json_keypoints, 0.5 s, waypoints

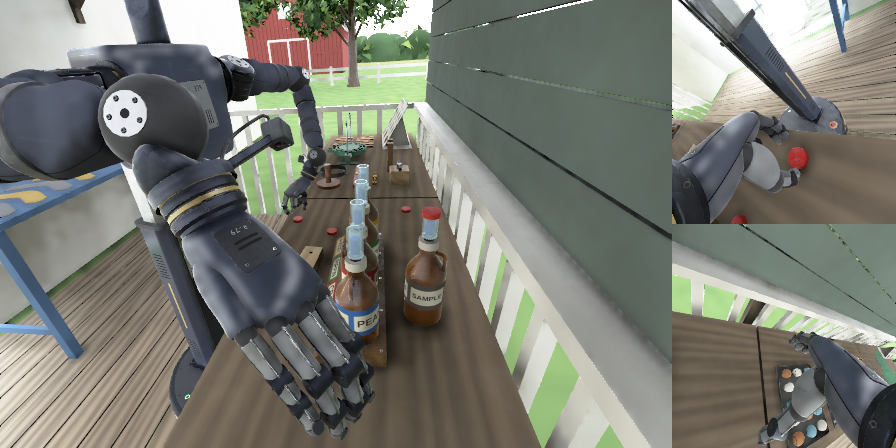R 631 -440 347, 0 0 -100, 95 -30 0, 96, tips 15 -26 115, 21 120 115, 4 120 116, -13 121 113, -28 116 93. L 147 348 50, 0 -1 -100, 56 83 0, 48, tips 15 -15 124, 24 -78 125, 6 -78 126, -10 -40 66, -22 -39 60. Base. Camera 753 -597 583, -37 80 -48, 92 39 -6
{"right": {"points": [630.2, -440.7, 467.2, 575.2, -422.9, 347.1, 685.8, -457.9, 347.3], "thumb": [14.7, -25.9, 115.0], "index": [21.2, 120.1, 115.0], "middle": [3.9, 120.2, 116.5], "ring": [-12.6, 121.0, 112.9], "little": [-28.1, 116.0, 93.3]}, "left": {"points": [147.1, 349.2, 169.8, 166.2, 376.7, 49.7, 128.3, 320.3, 50.0], "thumb": [15.3, -15.2, 124.0], "index": [23.5, -78.1, 125.2], "middle": [6.3, -78.1, 125.5], "ring": [-9.9, -40.1, 66.4], "little": [-21.7, -39.2, 59.8]}, "base": [0.0, 0.0, 0.000]}

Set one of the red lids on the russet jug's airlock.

{"right": {"points": [630.4, -440.8, 467.0, 575.4, -423.0, 346.9, 686.0, -458.0, 347.1], "thumb": [14.7, -26.1, 114.9], "middle": [3.9, 120.2, 116.4], "ring": [-12.6, 121.2, 112.9], "little": [-28.3, 117.4, 92.5]}, "left": {"points": [147.3, 347.5, 135.2, 166.3, 376.0, 15.3, 128.7, 319.1, 15.2], "thumb": [15.4, -14.9, 124.0], "index": [23.4, -78.4, 125.1], "middle": [6.2, -77.9, 125.8], "ring": [-9.9, -40.6, 65.8], "little": [-21.3, -39.0, 59.2]}}
